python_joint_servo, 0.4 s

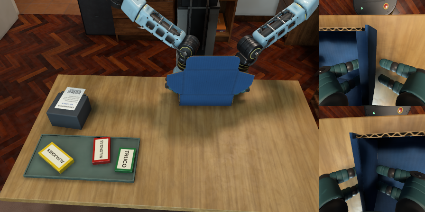R joints 84 23 -117 90 82 -66 -17, 449 -102 12, -1 -10 -100, 3 99 -10, 16, tips 19 -18 108, 19 15 107, -19 15 106, -19 -17 107. L joints 82 33 -115 94 86 -52 -28, 450 92 13, 0 -19 -98, 0 98 -19, 26, tips 19 21 109, 19 -21 109, -19 -22 109, -19 21 109. Torso joints 715. Base. Camera 1279 -147 802, -69 -4 -73, -3 100 -2
right.servo_j([1.472, 0.395, -2.047, 1.563, 1.435, -1.152, -0.304])
right.gripper.move(0.016)
right.move_thumb(0.019, -0.018, 0.108)
right.move_index(0.019, 0.015, 0.107)
right.move_middle(-0.019, 0.015, 0.106)
right.move_ring(-0.019, -0.017, 0.107)
left.servo_j([1.434, 0.571, -2.001, 1.639, 1.505, -0.911, -0.494])
left.gripper.move(0.026)
left.move_thumb(0.019, 0.021, 0.109)
left.move_index(0.019, -0.021, 0.109)
left.move_middle(-0.019, -0.022, 0.109)
left.move_ring(-0.019, 0.021, 0.109)
torso.move(0.715)
base.move(0.000, 0.000, 0.000)

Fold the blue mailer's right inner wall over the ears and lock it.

right.servo_j([1.471, 0.393, -2.047, 1.562, 1.435, -1.153, -0.304])
right.move_thumb(0.019, -0.018, 0.107)
right.move_index(0.019, 0.015, 0.106)
right.move_middle(-0.019, 0.015, 0.107)
right.move_ring(-0.019, -0.017, 0.108)
left.servo_j([1.432, 0.565, -2.007, 1.634, 1.494, -0.913, -0.486])
left.gripper.move(0.013)
left.move_thumb(0.019, 0.015, 0.107)
left.move_index(0.019, -0.013, 0.106)
left.move_middle(-0.019, -0.014, 0.106)
left.move_ring(-0.019, 0.013, 0.106)
